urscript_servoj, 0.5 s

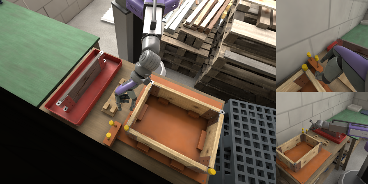R joints 46 88 149 -38 -55 111, 525 -617 173, 51 -35 -79, -64 -76 -7, 17, tips 15 21 122, 15 70 123, 6 36 87, -9 32 78, -18 32 70. Torso joints 669. Base. Camera 716 -732 745, -33 33 -88, 65 76 3
servoj([0.8059, 1.5279, 0.149, -0.6556, -0.9551, 1.9414])
rq_move(209)
set_thumb([0.015, 0.021, 0.122])
set_index([0.015, 0.070, 0.123])
set_middle([0.006, 0.036, 0.087])
set_ring([-0.009, 0.032, 0.078])
set_little([-0.018, 0.032, 0.070])
set_torso([0.669])
set_base([0.000, 0.000, 0.0000])

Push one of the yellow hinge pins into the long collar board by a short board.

servoj([0.8483, 1.4934, 0.225, -0.7006, -1.0817, 2.1415])
rq_move(214)
set_thumb([0.016, 0.024, 0.121])
set_index([0.015, 0.072, 0.123])
set_middle([0.006, 0.036, 0.086])
set_ring([-0.009, 0.032, 0.077])
set_little([-0.017, 0.033, 0.071])
